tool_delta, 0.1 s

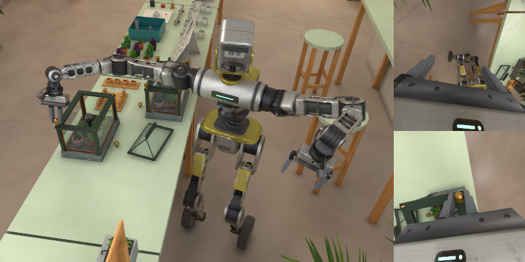R -584 1097 1303, -5 94 -34, -99 0 14, 23. L 376 933 849, -24 97 10, -89 -26 37, 110. Base. Camera 1315, 2 66 75, 100 -4 0

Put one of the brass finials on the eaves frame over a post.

R498500505500500500477 B500500500
